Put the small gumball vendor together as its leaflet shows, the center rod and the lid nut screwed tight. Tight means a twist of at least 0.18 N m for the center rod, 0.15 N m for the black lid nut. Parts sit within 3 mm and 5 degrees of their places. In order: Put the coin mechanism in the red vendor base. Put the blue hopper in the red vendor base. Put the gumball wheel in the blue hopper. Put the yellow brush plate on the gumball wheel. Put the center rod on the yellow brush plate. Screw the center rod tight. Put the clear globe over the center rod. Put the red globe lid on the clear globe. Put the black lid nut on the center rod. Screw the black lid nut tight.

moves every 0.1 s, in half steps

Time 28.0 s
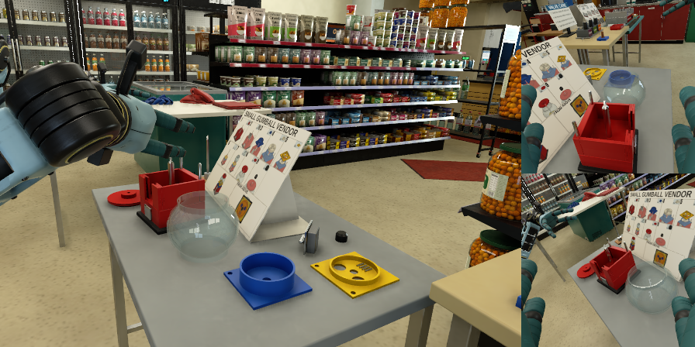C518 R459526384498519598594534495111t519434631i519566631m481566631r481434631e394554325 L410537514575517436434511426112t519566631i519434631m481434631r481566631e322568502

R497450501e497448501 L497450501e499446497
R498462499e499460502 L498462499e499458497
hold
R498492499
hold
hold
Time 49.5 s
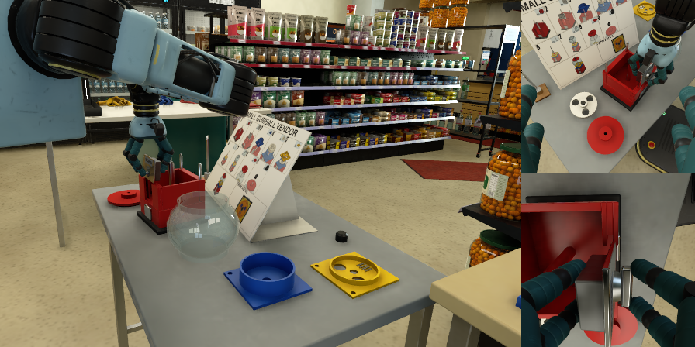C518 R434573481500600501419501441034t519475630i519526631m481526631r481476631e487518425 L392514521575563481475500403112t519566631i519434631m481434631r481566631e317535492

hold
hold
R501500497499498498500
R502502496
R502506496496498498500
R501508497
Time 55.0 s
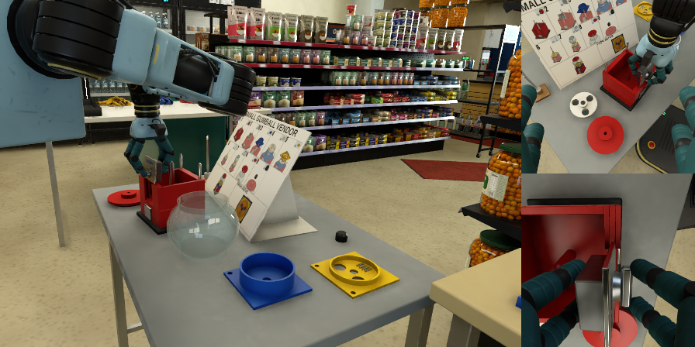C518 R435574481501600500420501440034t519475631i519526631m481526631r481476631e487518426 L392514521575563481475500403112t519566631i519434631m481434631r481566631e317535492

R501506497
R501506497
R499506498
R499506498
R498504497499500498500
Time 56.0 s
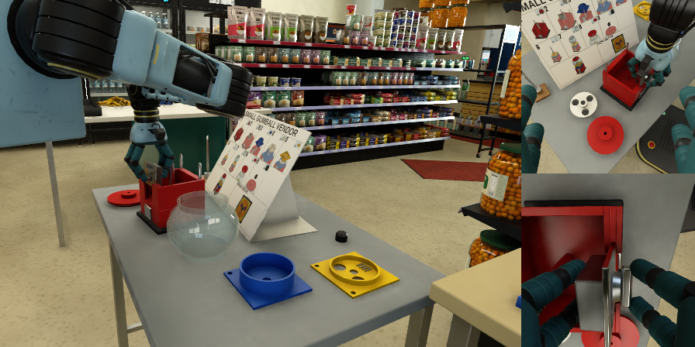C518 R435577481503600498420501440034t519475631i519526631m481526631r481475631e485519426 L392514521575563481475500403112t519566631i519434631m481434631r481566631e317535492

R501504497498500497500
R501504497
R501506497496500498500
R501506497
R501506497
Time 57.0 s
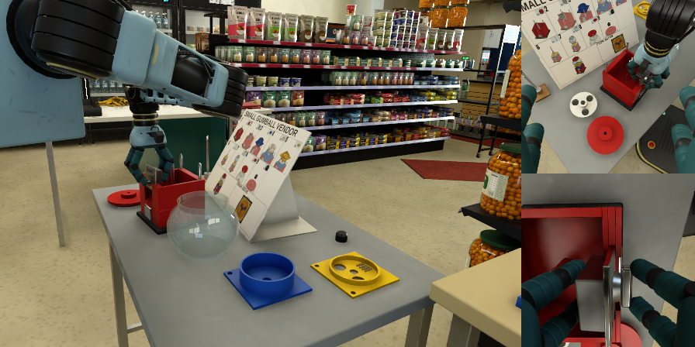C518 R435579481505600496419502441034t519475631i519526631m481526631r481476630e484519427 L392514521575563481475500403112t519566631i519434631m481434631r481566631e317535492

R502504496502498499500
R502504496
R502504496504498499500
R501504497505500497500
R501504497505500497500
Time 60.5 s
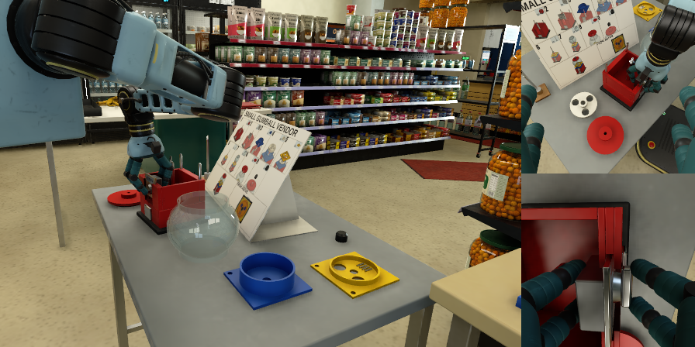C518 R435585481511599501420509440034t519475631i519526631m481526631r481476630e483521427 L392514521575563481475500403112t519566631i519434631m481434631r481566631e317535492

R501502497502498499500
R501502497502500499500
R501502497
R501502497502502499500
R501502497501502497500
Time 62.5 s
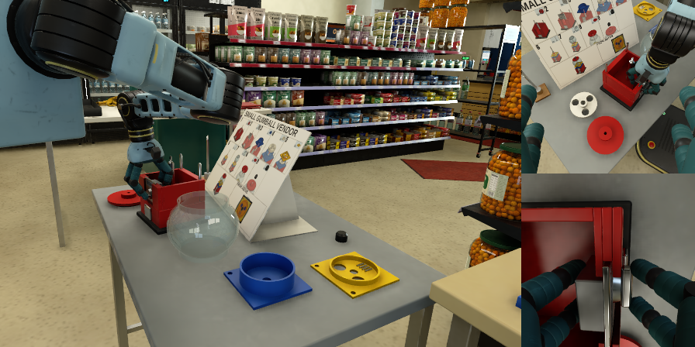C518 R435588481512599502420511441034t519475631i519526631m481526631r481476630e483522427 L392514521575563481475500403112t519566631i519434631m481434631r481566631e317535492

hold
R502496499
R502484499
R501468497
R501456497
R501452497
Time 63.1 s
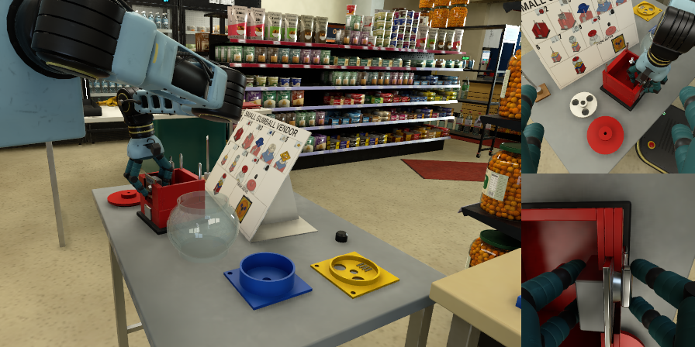C518 R435585481512599502420510441034t519475631i519526631m481526631r481476630e483521427 L392514521575563481475500403112t519566631i519434631m481434631r481566631e317535492

R502450499
R501450497
R501450497
R501454497
R501466497
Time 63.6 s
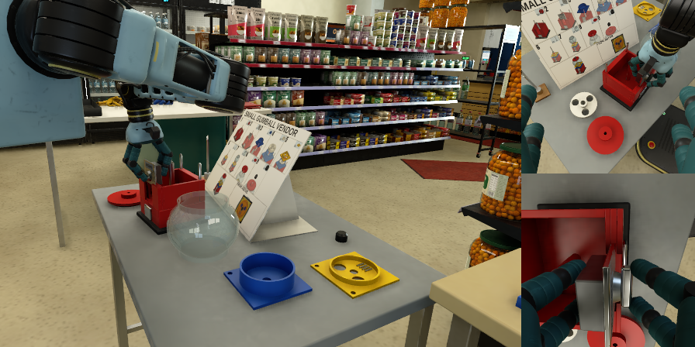C518 R435575481511599502420510441034t519475631i519526631m481526631r481476630e485517427 L392514521575563481475500403112t519566631i519434631m481434631r481566631e317535492

hold
hold
hold
R499498498
hold
R499498498496500505500
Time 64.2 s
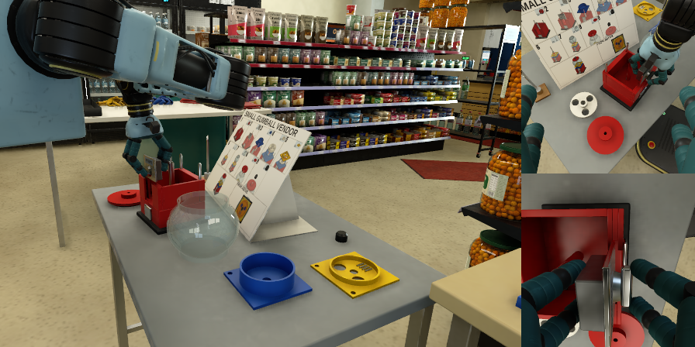C518 R435573481512599502420510441034t519475631i519526631m481526631r481476630e485516428 L392514521575563481475500403112t519566631i519434631m481434631r481566631e317535492

R499498498493500515500
R497498499491500518500
hold
hold
R499498496499500503500
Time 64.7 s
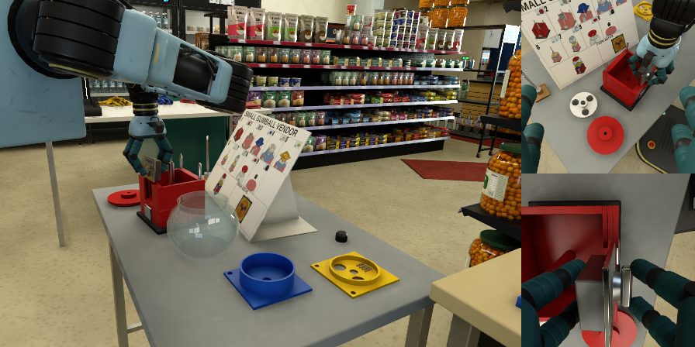C518 R434573481503600497420501440034t519475631i519526631m481526631r481476630e485517427 L392514521575563481475500403112t519566631i519434631m481434631r481566631e317535492

hold
hold
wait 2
R499502496
R499506496500502500500
R499510496
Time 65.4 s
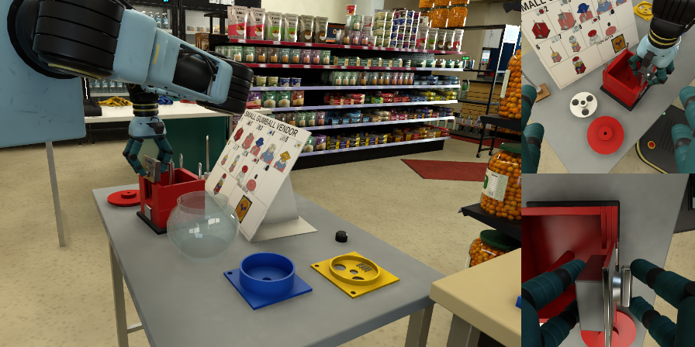C518 R434573481503600497420500440034t519475631i519526631m481526631r481476630e486517426 L392514521575563481475500403112t519566631i519434631m481434631r481566631e317535492

R501512497
R501514497
R501498497
hold
hold
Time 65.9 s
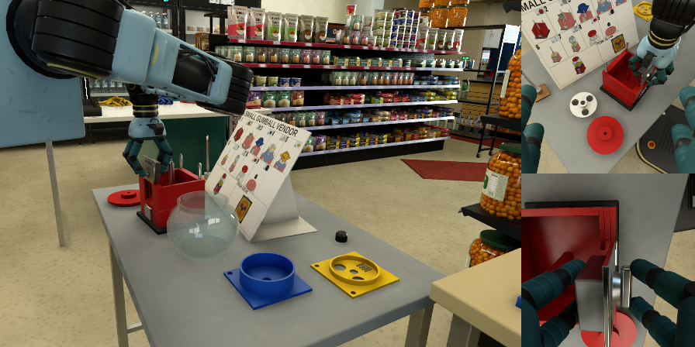C518 R434574480502600498419500441034t519475631i519525631m481526631r481475630e486518426 L392514521575563481475500403112t519566631i519434631m481434631r481566631e317535492

hold
R501498497
hold
hold
R501502497
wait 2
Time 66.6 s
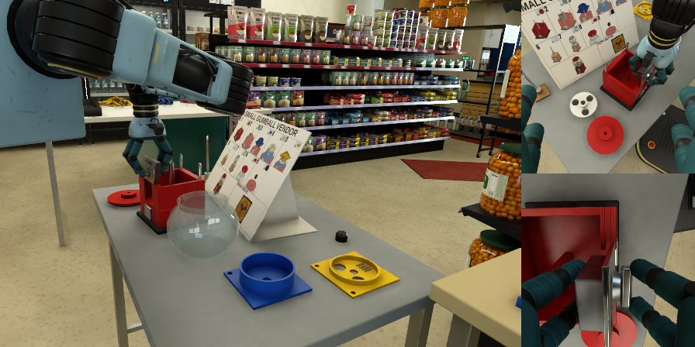C518 R434574480502600497419500441034t519475631i519525631m481526631r481475630e486518426 L392514521575563481475500403112t519566631i519434631m481434631r481566631e317535492

R501502497
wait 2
R501500497
R499500498
hold
R502496499
R503498498
hold
R501496494
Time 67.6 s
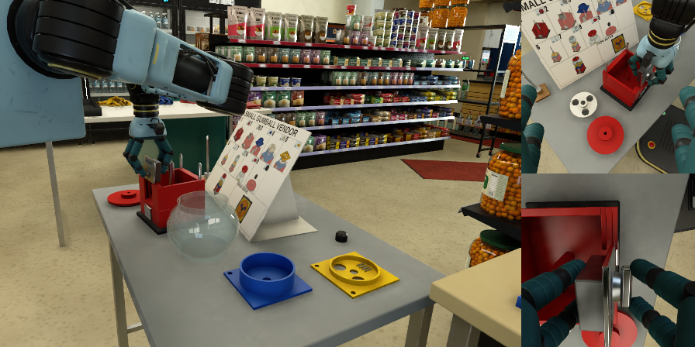C518 R434574481502600497419500441034t519475631i519525631m481526631r481475630e486517426 L392514521575563481475500403112t519566631i519434631m481434631r481566631e317535492

R498498494
R499500496
R499502496
R501504497
hold
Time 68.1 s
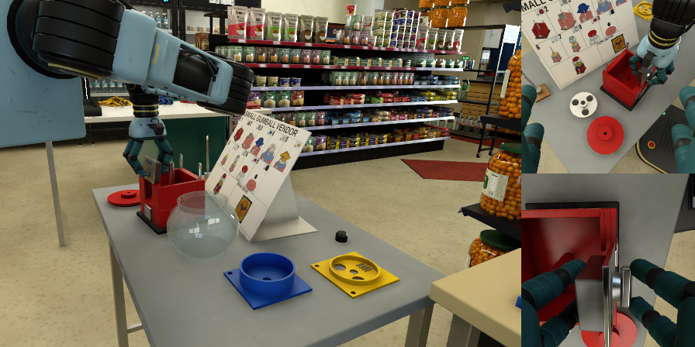C518 R434574480502600497419500441034t519475631i519525631m481526631r481475630e486518426 L392514521575563481475500403112t519566631i519434631m481434631r481566631e317535492

R501504497
hold
R498502497
R498500497
hold
R495498496
R494496499
R494498499
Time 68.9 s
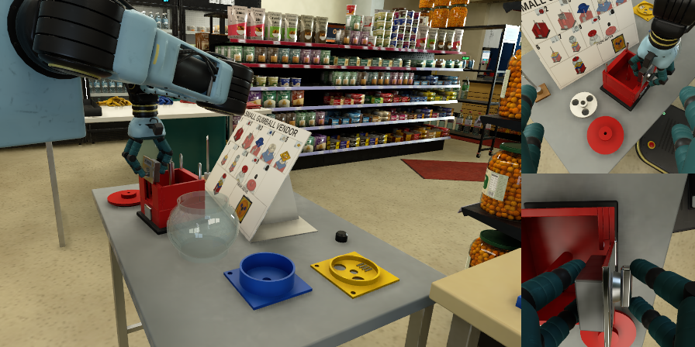C518 R434574480502600497419500441034t519475631i519525631m481526631r481475630e486518426 L392514521575563481475500403112t519566631i519434631m481434631r481566631e317535492

R497496499
R500496500
R502500499
R502502499
R501504497
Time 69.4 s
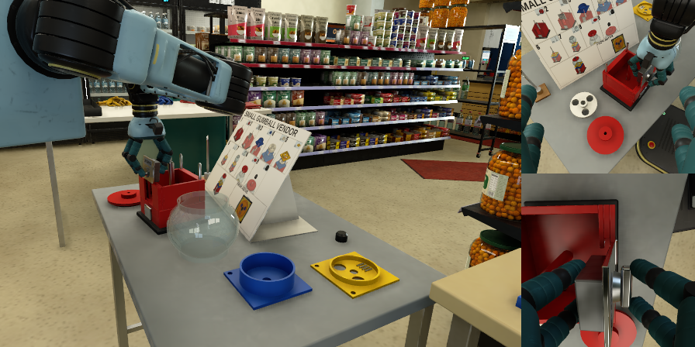C518 R434574481502600497419500441034t519475631i519525631m481526631r481475630e485517427 L392514521575563481475500403112t519566631i519434631m481434631r481566631e317535492

R501506497
hold
R501504497
R502502499500500500500
R503498501
R503500501
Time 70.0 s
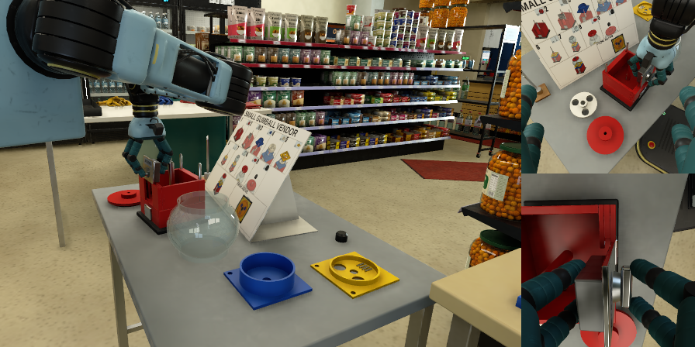C518 R434574481502600498419500441034t519475631i519525631m481526631r481475630e485518426 L392514521575563481475500403112t519566631i519434631m481434631r481566631e317535492

R504498499
R504498499
hold
R504496495
R503496493
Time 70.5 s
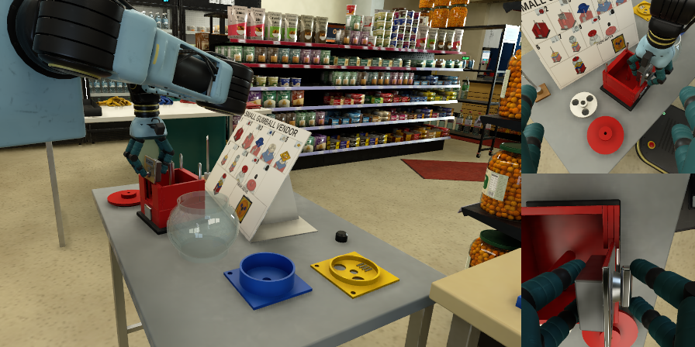C518 R434574481502600497419500441034t519475631i519525631m481526631r481475630e486517426 L392514521575563481475500403112t519566631i519434631m481434631r481566631e317535492

R503498493
R501502494
R501504497
R501504497
R501506497
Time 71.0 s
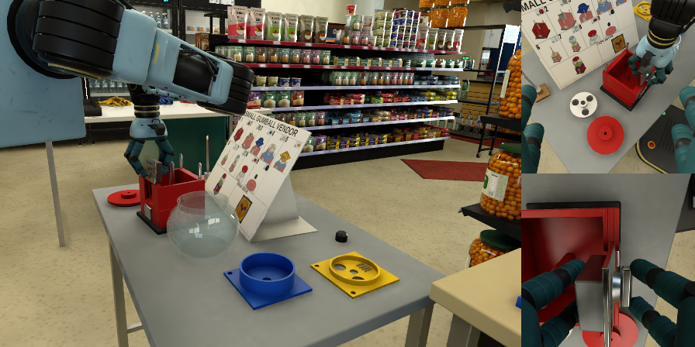C518 R435574481502600497419500441034t519475631i519525631m481526631r481475630e486518426 L392514521575563481475500403112t519566631i519434631m481434631r481566631e317535492

R499506496
R499508496
hold
R501506497
R499498498500500500500
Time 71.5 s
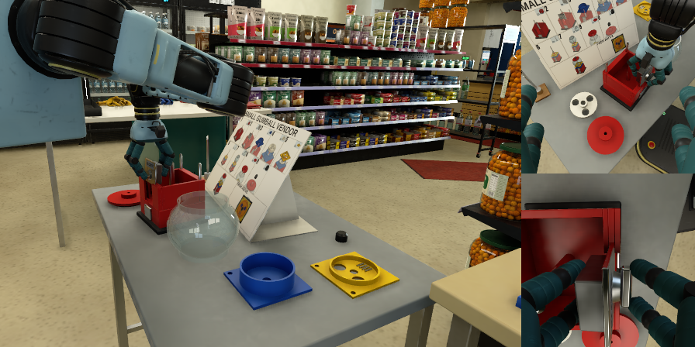C518 R435575481502600497419500441034t519475631i519525631m481526631r481475630e486518426 L392514521575563481475500403112t519566631i519434631m481434631r481566631e317535492

R499498498499500496500
R499500498
R499504498498500494500
R501504497
R501506497498500497500
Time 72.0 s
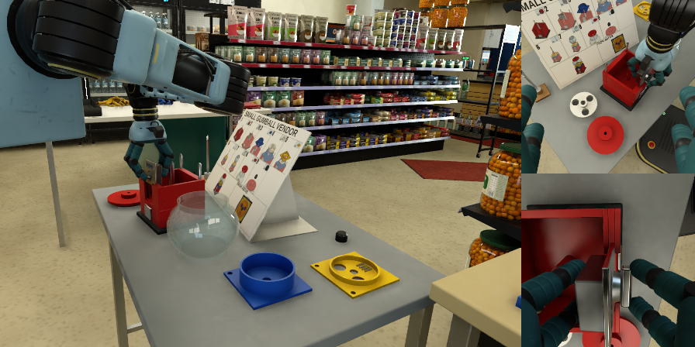C518 R435576481505600496419502441034t519475631i519525631m481526631r481475630e484518427 L392514521575563481475500403112t519566631i519434631m481434631r481566631e317535492

R501506497498500497500
R501506497498500497500
R501506497498500497500
R501504497496500498500
R501506497496500498500
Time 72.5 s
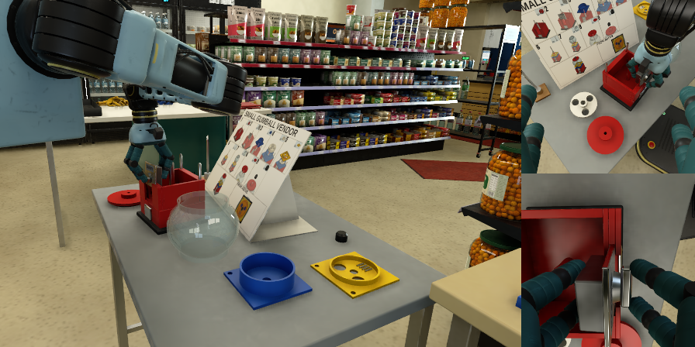C518 R435578481507600494419502441034t519475631i519525631m481526631r481475630e483518428 L392514521575563481475500403112t519566631i519434631m481434631r481566631e317535492

R502506496
R502506496498500497500
R501504497
R501504497498500497500
hold
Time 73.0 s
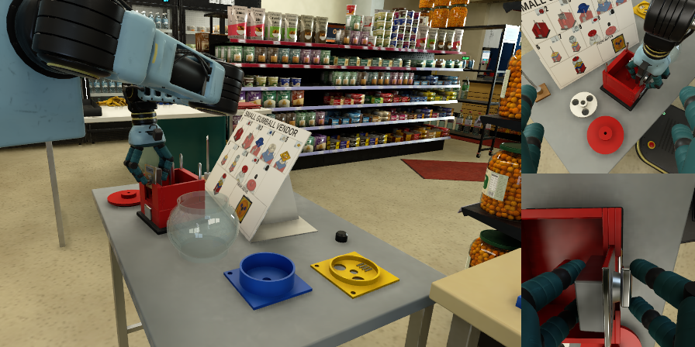C518 R434579481509599492420502441034t519475631i519525631m481526631r481475630e482518429 L392514521575563481475500403112t519566631i519434631m481434631r481566631e317535492

R502502496
R502502496
R501504497499500498500
R501504497
R501504497t500516495i500472488m500474491r500524491
R501504497
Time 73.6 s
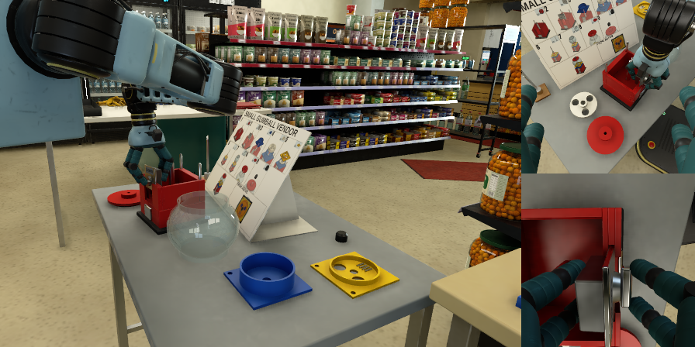C518 R434579481510599491420503441034t519475631i519525631m481526631r481475630e481518429 L392514521575563481475500403112t519566631i519434631m481434631r481566631e317535492

R501504497
R502504496502498499500
R501504497
R499504496503498498500
R499506496
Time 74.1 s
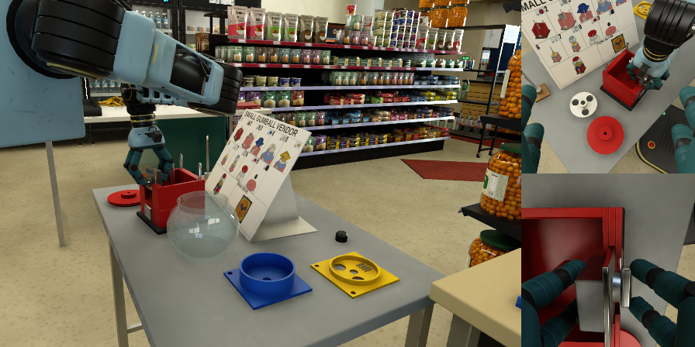C518 R434580481510599493420504440034t519475631i519525631m481526631r481475630e481519429 L392514521575563481475500403112t519566631i519434631m481434631r481566631e317535492

R501506497503500498500
hold
R502504496503502498500
R502504496
R502504496502504499500
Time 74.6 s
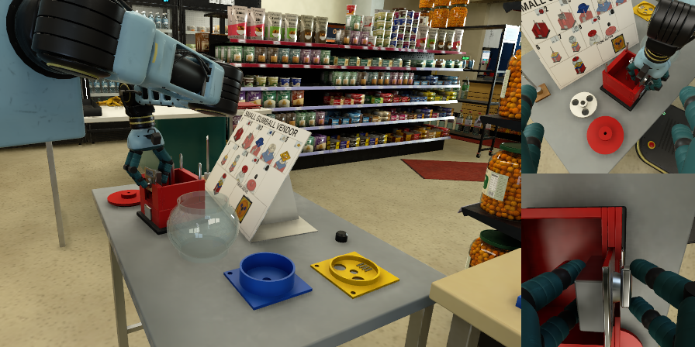C518 R434581481511599495420506440034t519475631i519525631m481526631r481475630e481519429 L392514521575563481475500403112t519566631i519434631m481434631r481566631e317535492

R501504497
R501504497502502499500
R501504497503500501500
R501504497
R502504496503498501500
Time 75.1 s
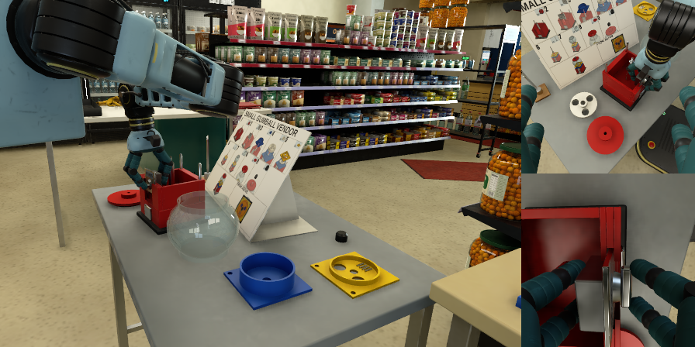C518 R434582481511599496419507441034t518475631i519525631m481526631r481475630e482519428 L392514521575563481475500403112t519566631i519434631m481434631r481566631e317535492

hold
R501502497502498499500
R501502497
R501504497
R501504497502500499500
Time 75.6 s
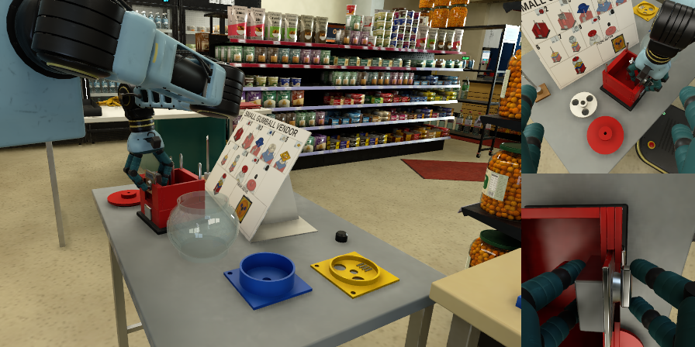C518 R434583481511599498420508440034t518475631i519525631m481526631r481475630e482519428 L392514521575563481475500403112t519566631i519434631m481434631r481566631e317535492

hold
R501502497
R501502497
R501504497
R501504497502502499500
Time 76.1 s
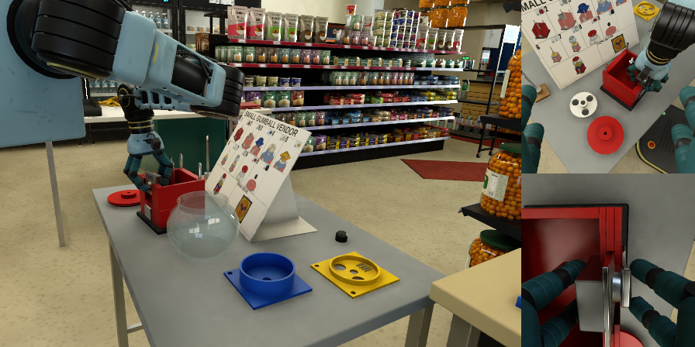C518 R434583481512599498420508441034t518475631i519525631m481526631r481475630e482520428 L392514521575563481475500403112t519566631i519434631m481434631r481566631e317535492

hold
R501502497
R502502499
R502504499
hold
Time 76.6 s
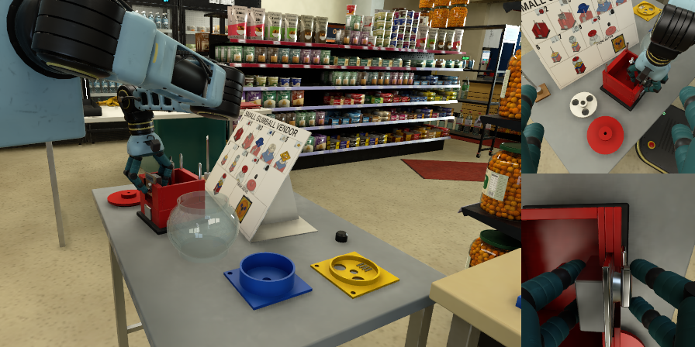C518 R434584481512599499420509441034t518475631i519525631m481526631r481476630e482520428 L392514521575563481475500403112t519566631i519434631m481434631r481566631e317535492

R501502497502500499500
R501502497
R501504497502498499500
hold
R501502497502498499500
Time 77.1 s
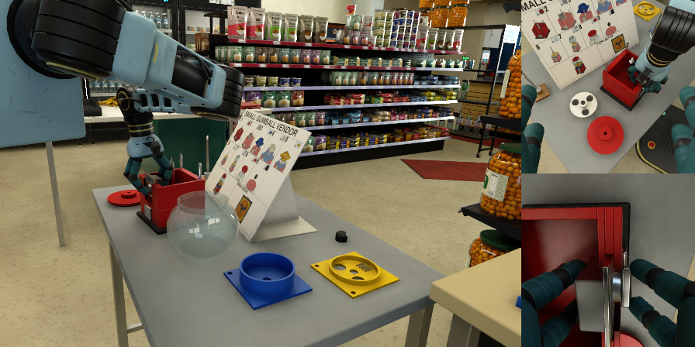C518 R435585481512599500420510441034t519475631i519525631m481526631r481475630e482520427 L392514521575563481475500403112t519566631i519434631m481434631r481566631e317535492

R501502497
hold
R502504499502500499500
hold
R501504497502502499500
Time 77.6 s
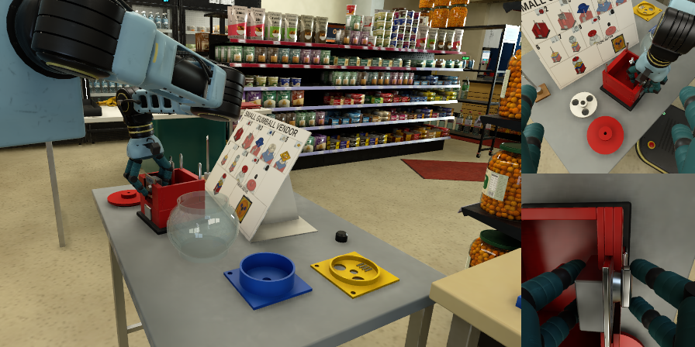C518 R435586481512599501420511441034t519475631i519525631m481526631r481475630e482521427 L392514521575563481475500403112t519566631i519434631m481434631r481566631e317535492

R501504497500502500500
hold
R502502499498502501500
R501502497
hold
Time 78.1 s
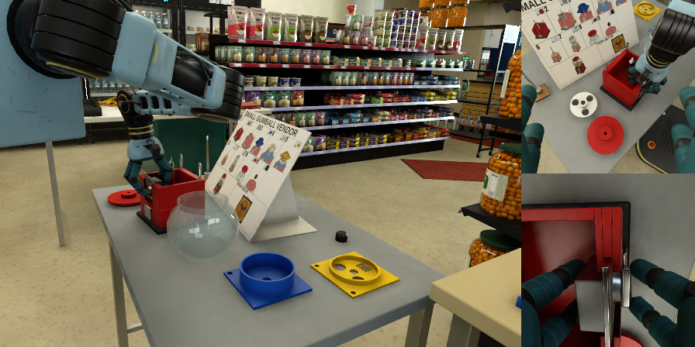C518 R435586481512599501420510441034t518475631i519525631m481526631r481476630e482521427 L392514521575563481475500403112t519566631i519434631m481434631r481566631e317535492

R501502497
R501502497500500500500
R501504497500498500500
hold
hold
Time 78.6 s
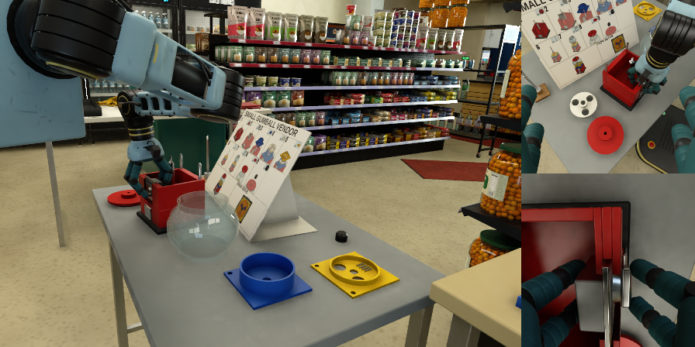C518 R435587481512599501420510441034t518475631i519525631m481526631r481475630e482521427 L392514521575563481475500403112t519566631i519434631m481434631r481566631e317535492

hold
R501496497
R501480497
R501462497
R501446497
R501440497
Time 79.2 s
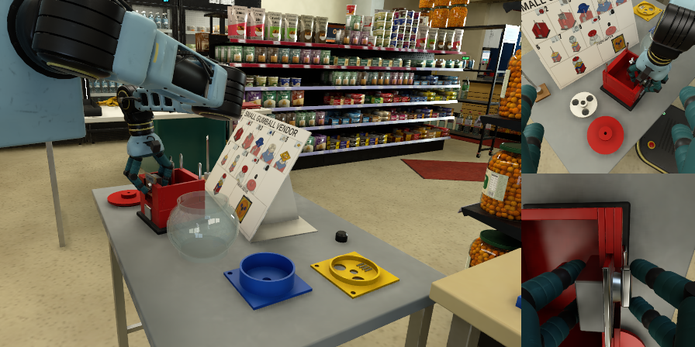C518 R435583481512599501420510441034t518475631i519525631m481526631r481475630e483520427 L392514521575563481475500403112t519566631i519434631m481434631r481566631e317535492

R501438497
R501442497
R501456497
hold
R501490497
